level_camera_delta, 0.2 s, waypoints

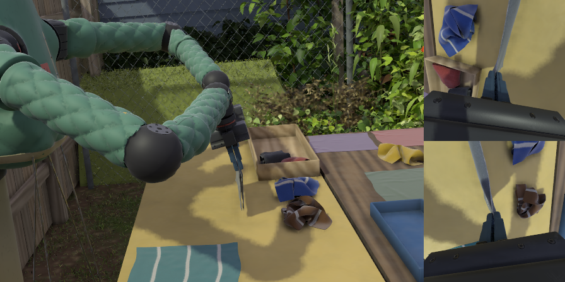R 36 519 1573, 22 97 0, 97 -22 1, 3. L 35 520 1806, 22 97 0, -97 22 0, 2. Base. Camera 679, -2 27 96, 100 8 0

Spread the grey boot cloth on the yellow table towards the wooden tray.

R505508608501500503501 L504509608500499505501 B500500500
